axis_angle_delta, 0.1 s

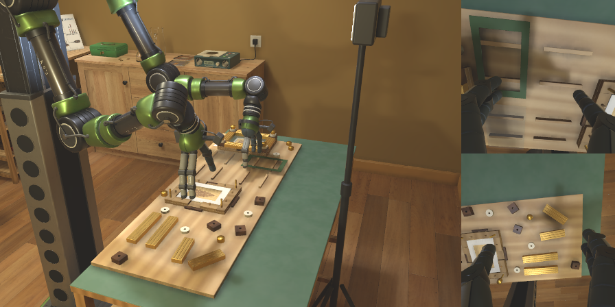R 546 -287 1036, 14 -2 -99, -10 -99 0, 126, tips 0 -75 146, 12 74 147, -12 74 147. L 577 153 899, 2 1 -100, -10 -100 -1, 108, tips 0 63 145, 12 -62 147, -12 -62 147. Camera 888 -1212 1572, -25 87 -43, 96 27 -1

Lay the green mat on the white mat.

right position: 0.0 0.0 0.0; rotation: -0.94 0.34 0.08 0.1; thumb: 0.0 0.0 0.0; index: 0.0 0.0 0.0; middle: 0.0 0.0 0.0
left position: 3.1 5.9 -0.9; rotation: -0.31 0.95 0.03 1.4; gripper: 10.8; thumb: 0.0 0.0 0.0; index: 0.0 -0.1 0.0; middle: 0.0 -0.1 0.0
